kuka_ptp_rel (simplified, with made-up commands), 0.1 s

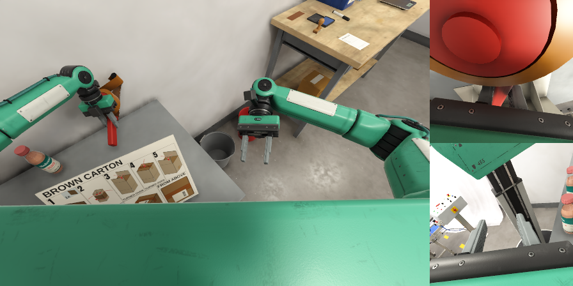R joints 56 37 -74 104 140 -105 -75, 337 -112 336, -96 20 -21, 26 92 -30, 50. L joints 54 55 -64 82 85 -92 29, 570 408 180, -24 -16 -96, 13 -98 13, 22. Torso joints 768. Base. Head -1 59. Camera 124 0 783, 51 -1 -86, -2 -100 0

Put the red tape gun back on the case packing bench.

L: PTP_REL {A1 0.04, A2 -0.28, A3 -1.95, A4 -1.60, A5 -2.42, A6 -1.50, A7 -7.15}
L: GRIP(0.0)
